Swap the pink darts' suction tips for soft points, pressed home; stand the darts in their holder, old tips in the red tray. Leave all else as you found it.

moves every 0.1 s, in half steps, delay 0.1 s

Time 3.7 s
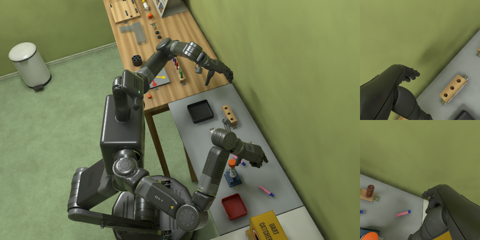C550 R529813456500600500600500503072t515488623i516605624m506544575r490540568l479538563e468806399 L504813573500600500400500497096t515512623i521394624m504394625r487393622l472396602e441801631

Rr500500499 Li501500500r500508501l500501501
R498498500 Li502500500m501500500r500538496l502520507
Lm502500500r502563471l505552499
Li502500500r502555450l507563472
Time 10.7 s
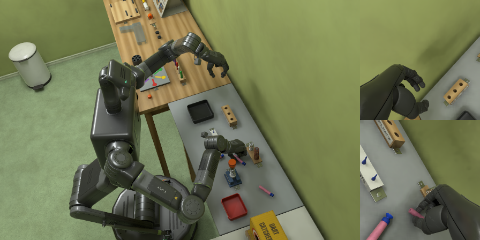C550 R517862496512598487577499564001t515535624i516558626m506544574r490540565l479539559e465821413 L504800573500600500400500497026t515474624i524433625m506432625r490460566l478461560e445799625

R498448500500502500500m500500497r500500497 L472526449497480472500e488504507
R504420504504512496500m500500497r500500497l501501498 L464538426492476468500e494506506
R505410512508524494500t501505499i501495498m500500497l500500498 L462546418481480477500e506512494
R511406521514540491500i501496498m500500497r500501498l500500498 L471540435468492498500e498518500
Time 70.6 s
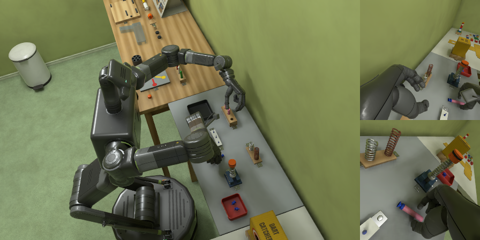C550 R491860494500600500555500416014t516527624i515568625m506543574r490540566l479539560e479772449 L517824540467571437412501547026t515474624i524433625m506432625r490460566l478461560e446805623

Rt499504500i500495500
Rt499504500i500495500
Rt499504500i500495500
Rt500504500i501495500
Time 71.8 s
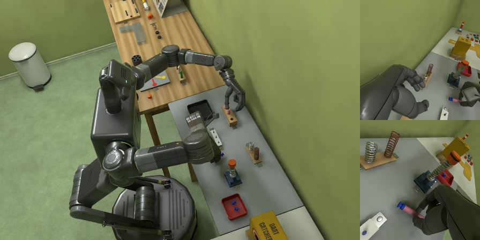C550 R491857494500600500555500416000t515535624i516557625m506544571r490540563l479539556e479771448 L517824540467571438412500547026t515474624i524433625m506432625r490460566l478461560e446805622

R529450556531474472500m500500497r500500497l500500498
R535456564536470468500
R537462568538466464500m500500497r499501498l500501498
R539462566540466464500
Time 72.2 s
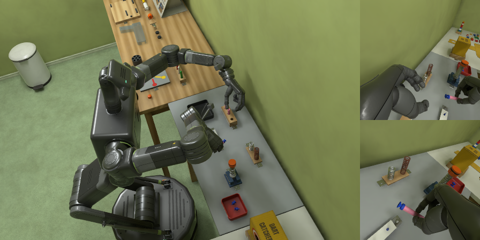C550 R497848505515597519567504426000t515535624i516557625m506544567r491540559l479539554e477765445 L516824540467571438412500547026t515474624i524433625m506432625r490460566l478461560e446805623

R539462566540466464500
R539464564540468466500m500501498r500501499l500501499
R533468556536472470500
R526476543529478475500
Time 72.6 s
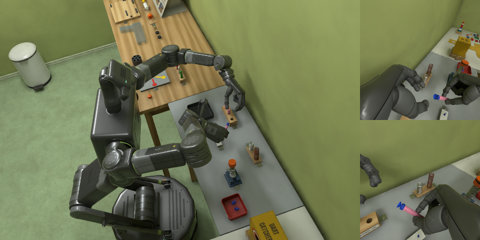C550 R505840519529583548583503444000t515536624i516556625m506544565r490541558l478541553e477766441 L516824540467571438412500547026t515474624i524433625m506432625r490460566l478461560e446805623

R515486525517488485500
R506494508
R500496500502498498500
hold
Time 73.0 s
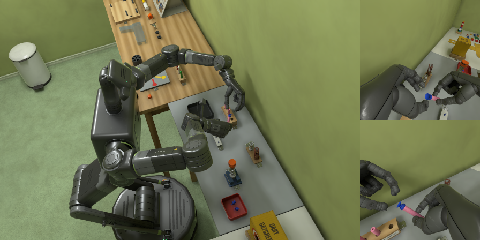C550 R509836526532572561588500453000t515536624i516556625m506545564r490541558l478541552e477769439 L516824540467571438412500547026t515474624i524433625m506432625r490460566l478461560e446805623

hold
hold
hold
L491508490498496500500
L483520481496492498500
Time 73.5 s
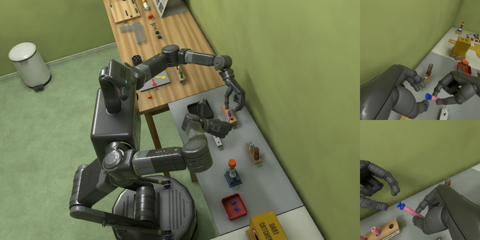C550 R509836526532572561589500454000t515536624i516556625m506545564r490541558l478541552e477769438 L516824540467571438412500547026t515474624i524433625m506432625r490460566l478461560e446805623

L479528477496494498500
L485524479
L491514484
hold
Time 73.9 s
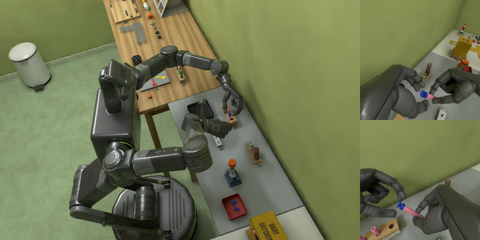C550 R509836526532572561589500454000t515536624i516556625m506545564r490541558l478541552e477769438 L514828536470570435410502544026t515474624i524433625m506432625r490460566l478461560e444808624

hold
Lt500497500i500502500m500502500
Lt500495500i500504500m500505500
Li500504500
Lt500496500i500505500m500505500
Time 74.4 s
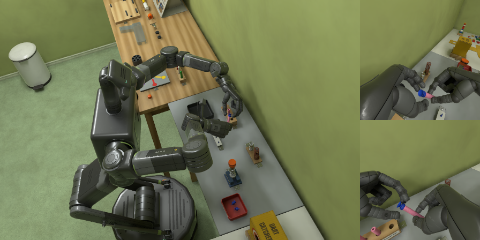C550 R509836526532572561589500454000t515536624i516556625m506545564r490541558l478541552e477769439 L513829535470570435410502544022t515471624i524434625m506434625r490460566l478461560e444808624

Lt500496500i500505500m500505500
Lt500496500i500505500m500505500
Lt500496500i500505500m500505500
Lt500496500i500505500m500505500
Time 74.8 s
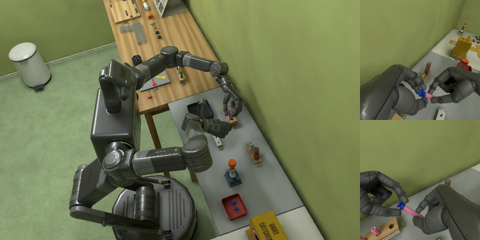C550 R509836526532572561589500454000t515536624i516556625m506545564r490541558l478541552e477769439 L513829535470570435410502544011t515466624i524440625m506441625r490460566l478461560e444808624

Lt500501500i500505500m500505500
Lt500496499i499501499m500501499
Lt501491497i499502498m500502498r500500498l501499498
Lt501485495i499503498m500502497r500500497
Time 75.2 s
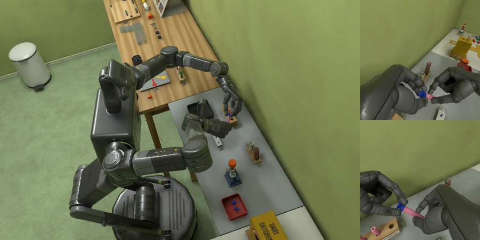C550 R509836526532572561589500454001t515535624i516557625m506545564r490541558l478541552e477769439 L513829535470570435410502544008t515467625i524444626m506444626r490460566l478461560e444808624

Lt501488496m500504498l501500497
Li499506498m500505498r500500497l500500497
Lr500500497
Ll500500498
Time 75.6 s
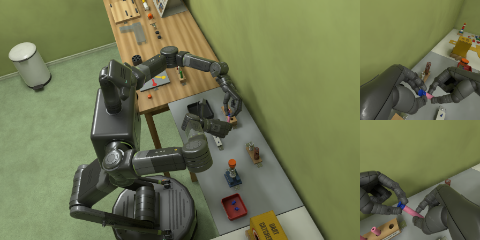C550 R509836526532572561589500454001t515535624i516557625m506545564r490541558l478541552e477769439 L513829535470570435410502544006t515463624i524442625m506443625r490460563l479461557e444808624

Li498506498r500500497l501499498
hold
Rt500504499i500497499 Lr500499497l500499498
Rt501500500i500499500
Rt500499500i500501500 Ll500500498
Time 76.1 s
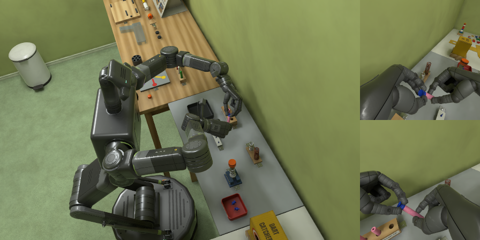C550 R509836526532572561589500454002t515535624i516557625m506545564r490541558l478541552e477769439 L513829535470570435410502544006t515464624i524442625m506443625r490460558l479459553e444808624

Rt500498500i500502500
Rt500498500i500502500 Lr500499499l500499499
Rt500498500i500503500
Rt500494500i499507500m500500502r500500502l500499502
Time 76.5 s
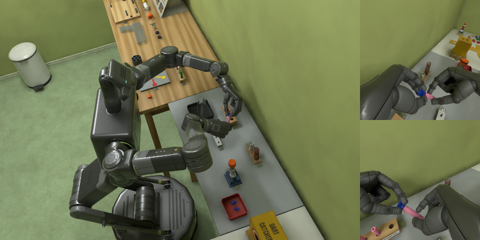C550 R509836526532572561589500454005t515532625i516559626m506545564r490541558l478541552e477769439 L513829535470570435410502544006t515464624i524442625m506443625r490459557l478459551e444808624

Rt500495500i499507500m500497505r500499504l500499504 Lr499499499
Rm500498505l500499503
Rm500500503
Rm500500502r500500502l500500502
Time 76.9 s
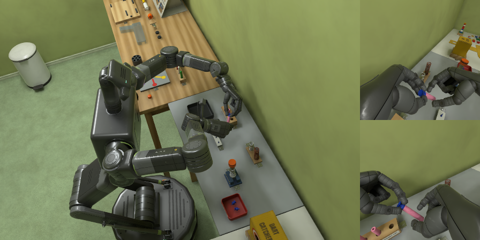C550 R509836526532572561589500454013t515527625i515566626m506543569r490540561l478540555e477769439 L513829535470570435410502544006t515464624i524442625m506443625r490458556l478458551e444808624

Rm500500502r500500502
Rm500500502r500500502
Rm500500502r500500502l501500502
Rm500500502r500500502
Rm500500502r500500502
R494490492m500500502l500499501 L500498504508500494500
R487474479500498500500r500500501e491478480 L501498514525500487500
R491476484504488498500m500501502e490484467 L501498524541502480500
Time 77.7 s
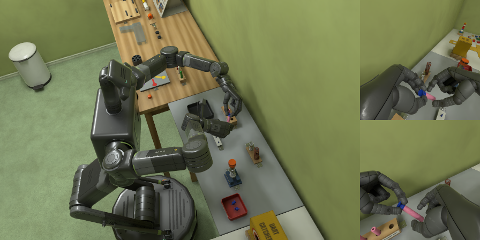C550 R509836526532572561589500454013t515527625i515567626m507543573r490540565l479540559e477769438 L513830536470571436410502544006t515463624i524442625m506443625r490458556l478458551e444808624

R506498508508470498500e496510462 L501498528551502474500
R522528535512456499500e504540468 L503502530555502473500e508456502
R534544550514450499500e509558480 L504504532557502473500
R537544556516446497500e509570482 L504500534557502473500
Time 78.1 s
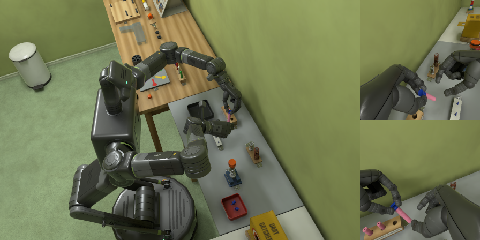C550 R509836527522569569595501468014t515527625i515567626m507544574r490540566l478539559e477770432 L514831542482590461411502546006t515464624i524442625m506443625r490458556l478458551e445801625

R533554558516444497500e511600487 L498510532555502475500t500491497r500499500
R531544552514450497500e507606488 L501514524543500480500
R528536543512458497500e504590500 L499528512527500487500
R519524529510472496500e502558506 L500532504
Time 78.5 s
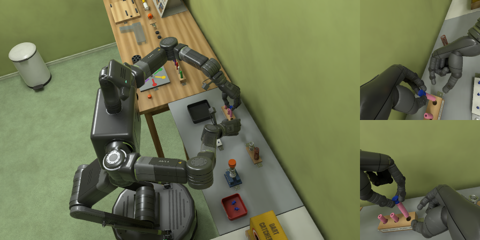C550 R515845539497562578600501503014t515527625i515567626m507544574r490540566l478539559e478785429 L516833550498600495412501547006t515464624i524443625m506443625r490457556l478458551e446795624

R509510514506486498500e500528506
Re500512502
hold
hold
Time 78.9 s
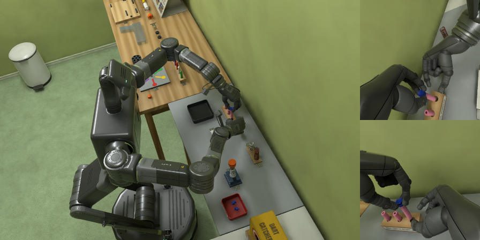C550 R518848543487559580599500516014t515527625i515567626m507544574r490540566l478539559e478793430 L516837551500600500412500547006t515464624i524443625m506443625r490457556l478458551e446796624

hold
L498498498
hold
L496500498500500498500
L496504498498500498500
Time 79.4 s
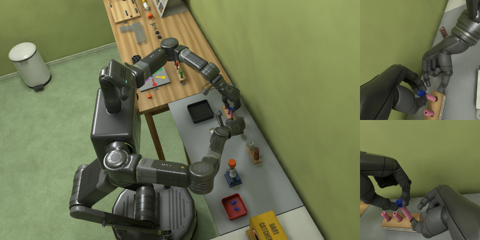C550 R518848543487559580599500516014t515527625i515567626m507544574r490540566l478539559e478793430 L516837551500600500412500547006t515464624i524443625m506443625r490457556l478458551e446796624

L496506498498500496500
L498506498496500498500
L498504498498500498500
hold
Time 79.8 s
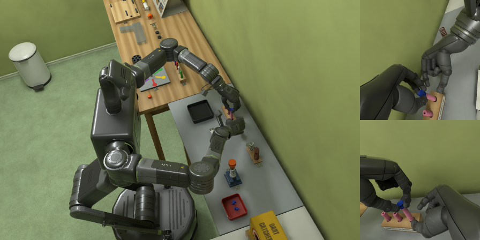C550 R518848543487559580599500516014t515527625i515567626m507544574r490540566l478539559e478793430 L516839551502600498412503547006t515464624i524443625m506443625r490457556l478458551e445797625

L498502498
L498504498
L498508498
L498508498
